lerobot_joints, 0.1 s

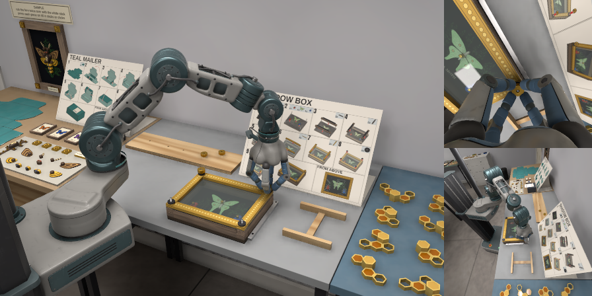R joints -26 67 41 81 0 58 19, 557 -227 80, 0 0 -100, 50 -86 0, 18, tips 0 -19 156, 19 0 157, 0 18 156, -19 0 156. Torso joints 575. Base. Camera -344 -940 846, 62 62 -48, 69 -72 -4
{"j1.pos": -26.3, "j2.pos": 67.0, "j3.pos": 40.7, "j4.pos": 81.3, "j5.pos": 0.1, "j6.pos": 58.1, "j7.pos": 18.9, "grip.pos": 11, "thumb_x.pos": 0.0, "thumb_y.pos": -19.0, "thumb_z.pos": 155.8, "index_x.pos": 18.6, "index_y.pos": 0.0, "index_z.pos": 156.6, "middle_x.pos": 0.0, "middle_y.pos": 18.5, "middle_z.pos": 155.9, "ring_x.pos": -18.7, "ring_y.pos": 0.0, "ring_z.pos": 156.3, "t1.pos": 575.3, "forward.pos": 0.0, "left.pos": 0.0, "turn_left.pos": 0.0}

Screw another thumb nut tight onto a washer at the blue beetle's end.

{"j1.pos": -26.8, "j2.pos": 67.6, "j3.pos": 41.0, "j4.pos": 80.7, "j5.pos": 0.2, "j6.pos": 58.4, "j7.pos": 47.8, "grip.pos": 2, "thumb_x.pos": 0.0, "thumb_y.pos": -7.8, "thumb_z.pos": 150.3, "index_x.pos": -1.4, "index_y.pos": 0.0, "index_z.pos": 145.6, "middle_x.pos": 0.0, "middle_y.pos": 0.3, "middle_z.pos": 145.8, "ring_x.pos": 1.3, "ring_y.pos": 0.0, "ring_z.pos": 145.1, "t1.pos": 575.4, "forward.pos": 0.0, "left.pos": 0.0, "turn_left.pos": 0.0}
